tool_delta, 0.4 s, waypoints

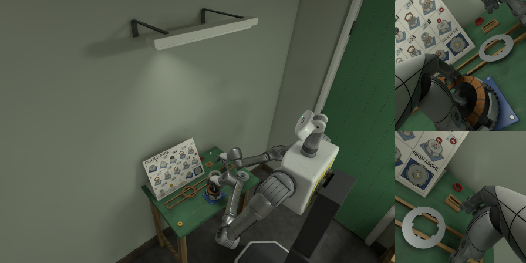R 176 1282 1251, 1 100 2, -57 -2 82, 104, tips 9 -10 133, 25 112 135, 6 112 135, -11 113 131. L 114 1303 1059, -6 100 -1, 66 3 -75, 98, tips 10 5 134, 26 -110 136, 7 -110 135, -11 -47 60. Camera 1377, -1 61 80, 100 1 0

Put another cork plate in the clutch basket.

R500500500500500500499t500500500i500500500m500499500r500499500 L500500502501502500485t498491501i500502500m500507501r500500500
